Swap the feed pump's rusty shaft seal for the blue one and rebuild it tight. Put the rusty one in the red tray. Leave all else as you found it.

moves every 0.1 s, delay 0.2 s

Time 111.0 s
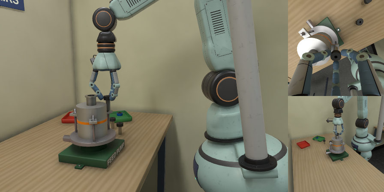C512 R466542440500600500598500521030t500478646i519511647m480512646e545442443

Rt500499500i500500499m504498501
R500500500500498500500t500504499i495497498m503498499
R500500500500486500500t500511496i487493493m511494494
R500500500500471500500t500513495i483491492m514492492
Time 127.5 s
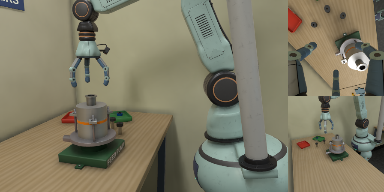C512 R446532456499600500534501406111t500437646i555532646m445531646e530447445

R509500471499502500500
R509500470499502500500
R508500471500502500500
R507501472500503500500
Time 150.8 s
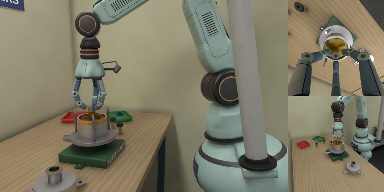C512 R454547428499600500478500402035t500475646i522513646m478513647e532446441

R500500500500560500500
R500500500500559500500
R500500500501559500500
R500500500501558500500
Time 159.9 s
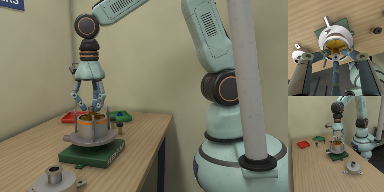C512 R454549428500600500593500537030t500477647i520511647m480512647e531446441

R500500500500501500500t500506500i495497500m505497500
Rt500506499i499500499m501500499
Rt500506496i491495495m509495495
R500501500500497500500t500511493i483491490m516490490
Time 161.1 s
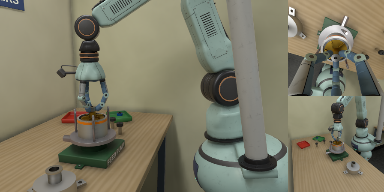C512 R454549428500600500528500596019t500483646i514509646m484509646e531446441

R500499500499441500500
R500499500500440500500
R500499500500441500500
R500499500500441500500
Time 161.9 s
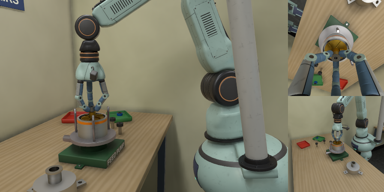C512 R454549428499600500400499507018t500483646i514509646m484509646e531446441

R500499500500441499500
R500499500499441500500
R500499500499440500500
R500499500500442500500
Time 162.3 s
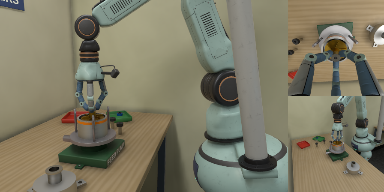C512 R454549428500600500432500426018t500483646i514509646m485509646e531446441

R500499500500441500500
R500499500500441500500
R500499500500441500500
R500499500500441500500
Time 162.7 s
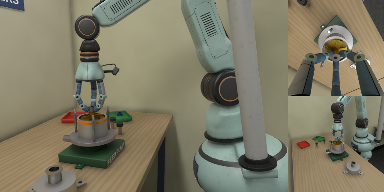C512 R454549428500600500515500401018t500483646i514509646m485509646e531446441

R500499500500441500500
R500499500500442500500t500512494i485490491m515491492
R500499500500448500500t500504499i495496498m505497498
R500499500500458500500t500499500i501500500m499501500
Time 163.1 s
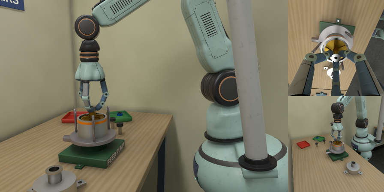C512 R454549428500600500586500449019t500483646i515509646m485509646e531446441

R500499500500474500500t500497500i503501500m498502500
Rt500495499i504502499m496502499
R500496500500514500500t500493500i506503500m495503500
R500493500500534500500t500496500i505503500m496502500
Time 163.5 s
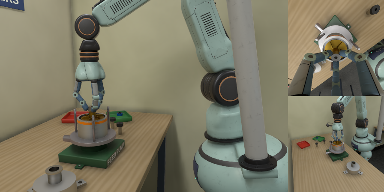C512 R454549428500600500600500499024t500480646i517510647m482510647e531446441

R500495500500547500500i503502500
R500499500500555500500
R500500500500558500500
R500500500500558500500
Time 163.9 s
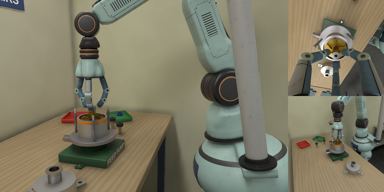C512 R454547428500600500585500447034t500475646i522513646m478512646e532446441

R500500500500559500500
R500500500501559500500
R500500500501558500500
R500500500500558500500
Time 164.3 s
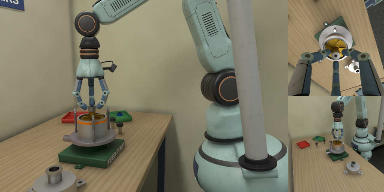C512 R454547428500600500511500401034t500475646i522513646m478512646e532446441

R500500500500559500500
R500500500500560500500
R500500500500558500500
R500500500500558500500
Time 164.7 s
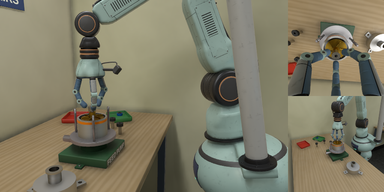C512 R454547428500600500430500429034t500475646i522513646m478512646e532446441

R500500500500560500500
R499500500500559500500
R500500500500559500500
R500500500501558500500
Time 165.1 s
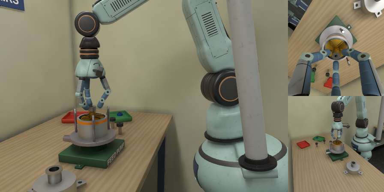C512 R454547428500600500400500510034t500475646i522513646m478512646e532446441

R500500500501558500500
R500500500500558500500
R500500500500559501500
R500500500500559501500
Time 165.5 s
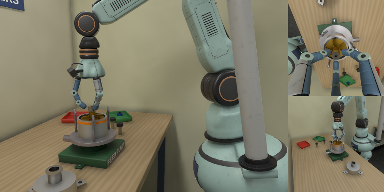C512 R454547428500600500445500584034t500475646i522513646m478512646e532446441

R500500500500558500500
R500500500500559500500
R500500500500559500500
R500501500500558500500
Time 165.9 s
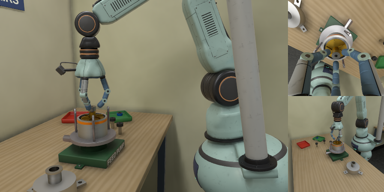C512 R454547428500600500530500595034t500475646i522513646m478512646e532446441

R500504500500549500500
R500506500500537500500t500504500i496498500m504498500
R500505500501523500500
R500503500501510500500t500504500i496498500m504498500
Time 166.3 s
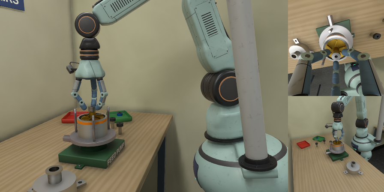C512 R454548428499600500589501546034t500475646i522513646m478512646e532446441

R500501500500504500500t500504500i496497500m504498500
Rt500504500i496497500m504498500
R500500500t500504500i496497500m504498500
Rt500501500i499500500m501500500
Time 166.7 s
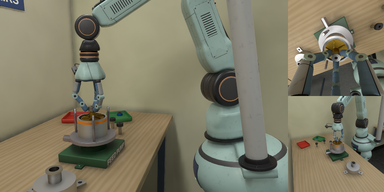C512 R454549428500600500595500531023t500481646i517510647m483510646e531446441

R501500500500497500500t500506497i492496496m508495496
R500500500500485500500t500512494i485491491m515491491
R500500500500471500500t500516491i480488487m520489487
R500500500500456500500t500516492i481489488m520489488
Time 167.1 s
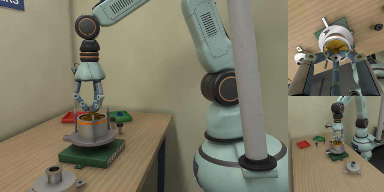C512 R454549428499600500593500536020t500482647i516509646m484509646e531446441

R500500500500446500500t500515493m519490489
R500499500500442500500
R500499500500441500500i482489489
R500499500500441500500
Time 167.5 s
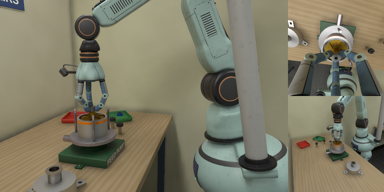C512 R454549428499600500548500587018t500483646i515508646m485508646e531446441

R500499500500440499500
R500500500500441499500
R500500500499441500500
R500499501499442500500
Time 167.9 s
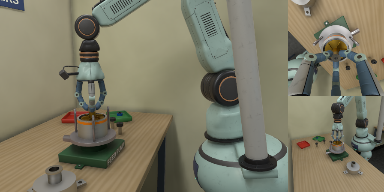C512 R454549428500600500462500592018t500483646i515508646m485509646e531446441

R500499501500442500500
R500500500500441500500
R500499500500441500500
R500499500500441500500
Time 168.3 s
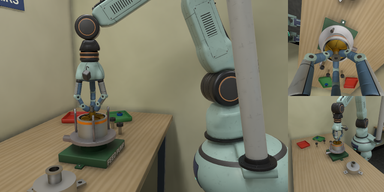C512 R454549428500600500404500529018t500482646i515508646m485509646e531446441

R500500500500441500500i481491489m518488489
R500500500500442500500
R500500500500441500500
R500500500500441500500
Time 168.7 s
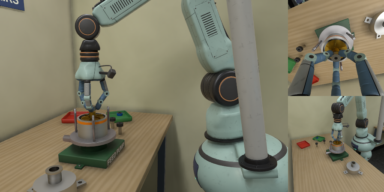C512 R454549428500600500417500444018t500483646i515508646m485509646e531446441

R500500500500441500500
R500500500500440500500
R500500500500441500500
R500500500500442500500
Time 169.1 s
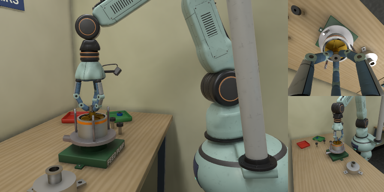C512 R454549428499600500493500400018t500483646i515508646m485509646e531446441

R500500500500442500500i481492490
R500500500500441500500
R500499500500442500500
R500498500500449500500
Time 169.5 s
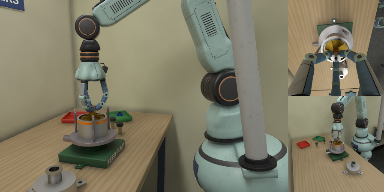C512 R454549428500600500573500432018t500483646i515508646m485509646e531446441

R500498500500458500500
R500497500500473500500
R500497500500489500500
R500498500500497500500
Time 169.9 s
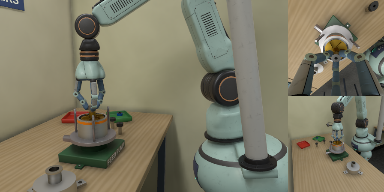C512 R454548428500600500600500496018t500483646i515508646m485509646e531446441

R500499500500499500500
hold
hold
hold
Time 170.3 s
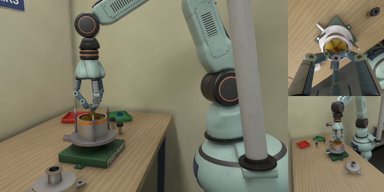C512 R454548428500600500600500501018t500483646i515508646m485509646e532446441

hold
hold
R500499500
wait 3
R500497500
R500493500
R500490500500501500500
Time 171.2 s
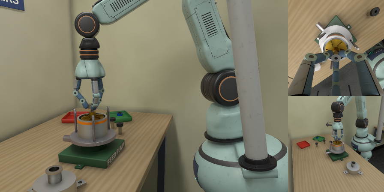C512 R454547428500600500600500501018t500483646i515508646m485509646e532446441

R498489501500502500500
R492493505500506500500
R485497510500511500500
R479499514500514500500
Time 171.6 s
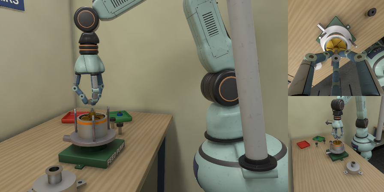C512 R453543429500600500600500499018t500483646i515508646m485509646e533445441

R475500517500516500500
R472500518500518500500
R471500519500518500500
R472502518500518500500
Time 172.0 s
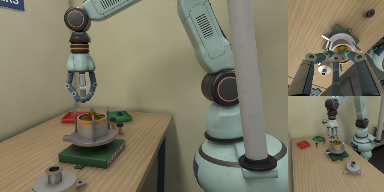C512 R444543435500600500597500476018t500483646i515508646m485509646e526448441

R472506519501518500500
R471515519501518501500
R471525519500518501500t500515492i481492490m518487489
R472535519500518501500
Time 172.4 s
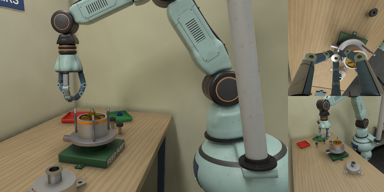C512 R431545443500600500587500451018t500483646i515508646m485509646e515454443

R472541518501518500500
R471543518501518500500
R472543518500517501500
R476542516500514501500i483490490m520489488
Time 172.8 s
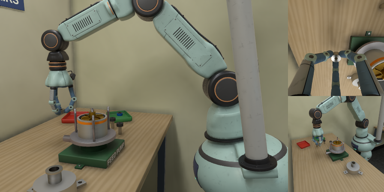C512 R418561452501600500570499429018t500483646i514510646m484508646e501465446

R480541513500511501500
R487536508500506501500
R494529504
R499521501501501501500
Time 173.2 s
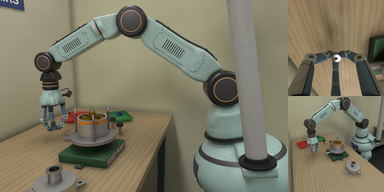C512 R408579458501600500555499416018t500483646i514510646m484508646e489480449

R500515500
R500509500
R500504500t500511495i487492493m516492491
Rt500504498i496497498m506497497
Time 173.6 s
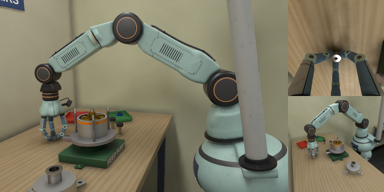C512 R408588459500600500554500416018t500483646i514510646m484508646e485485450

Rt500499500i501501500m499500500
Rt500497500i502502500m497501500
Rt500496500i503502500m496502500
hold
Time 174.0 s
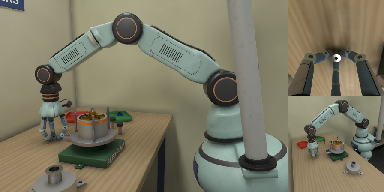C512 R408588459500600500554500416022t500481646i516510646m483509646e485486450

Rt500499500
hold
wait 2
R500496500
R500489500m499501501
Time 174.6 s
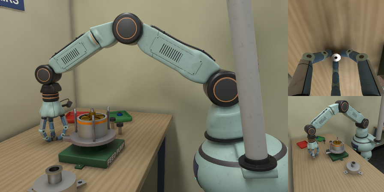C512 R408588459500600500554500416028t500478646i518512646m480510646e485486450

R500477500t500499500i502500500m499501500
R501465499t500498500
R507459495i502500500m500501500
R515456490500499500500
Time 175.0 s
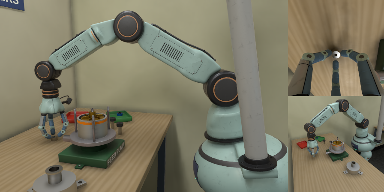C512 R408583459500600500554501416029t500478646i518512646m479511647e487483450

R526456483
R536455477500499499500i501500500
R543455472500498499500
R545457471t500499501
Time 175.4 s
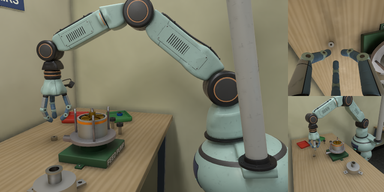C512 R414564454499600500554501416031t500476646i520512646m479512647e496470447

R545462471499498499500
R545468470
R544480470500498499500
R542491472
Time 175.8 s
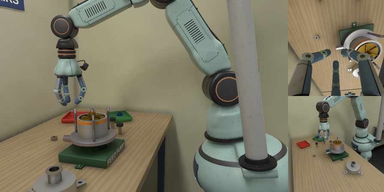C512 R433545442499600500556501417032t500476647i521512646m479512647e516453443

R534500478
R523507485499499499500
R511518492
R504527496
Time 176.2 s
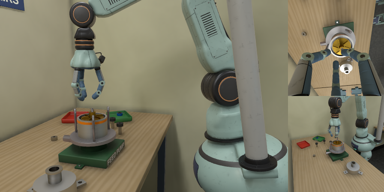C512 R451540431499600501558501418032t500475647i521512646m479512647e532446441

R501528499
R500524500
R500516500
R500508500t500506500i496498501m505498500
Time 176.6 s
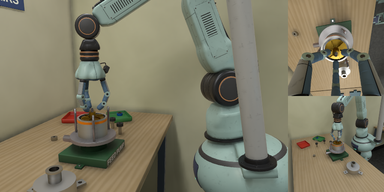C512 R454550428500600500559500419032t500475647i521512646m479512647e531446441

hold
Rt500506500i496498500m505498500
Rt500506500i495497500m505497500
Rt500506500i495497500
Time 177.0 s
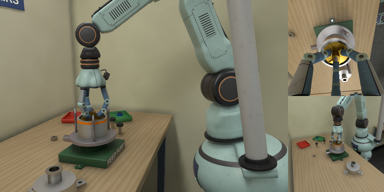C512 R454555428500600500559500419026t500480647i519511647m482511647e529447440

Rt500500499i495497500m505497500
Rt500505498i495497498m505497498
Rt500511495i488493493m512493493
Rt500517492i481490488m519490488
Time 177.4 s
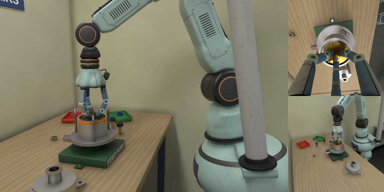C512 R454554428500600500559500419019t500483648i515509648m485509648e529447440

Rt500518491i480488487m521488487
Rm520489487
R500500500
Rt500516491
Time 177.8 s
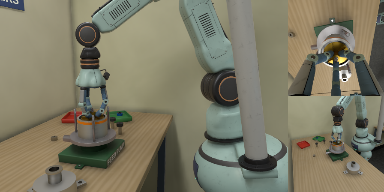C512 R454555428500600500559500419015t500485647i514508647m486508647e529447440

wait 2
R500498500
R500496500
R500490500
R500484500
R500480500
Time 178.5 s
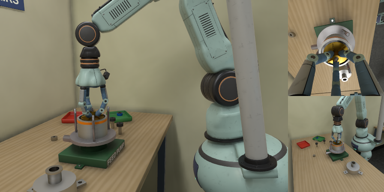C512 R454554428500600500559500419015t500485646i514508647m486508646e529447440

R500478500
R500481500
R499484499
R496490496
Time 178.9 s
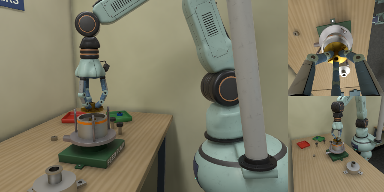C512 R454546428500600500559500419015t500485646i514508647m486508646e532446441

R492496492
R485499486
R480501481
R476506476
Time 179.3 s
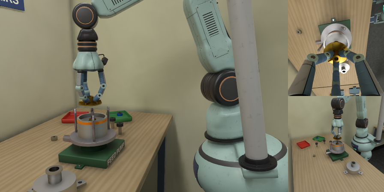C512 R452541427500600500559500419015t500485646i514508647m486508646e532446441

R473513474500500500500
R471521473
R471528472
R472533473
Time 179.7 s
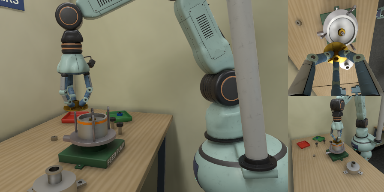C512 R442544417500600500559500419015t500485646i514508647m486508646e522450437

R472536473t500515492i480487486
R472537473
R473536474
R478535479
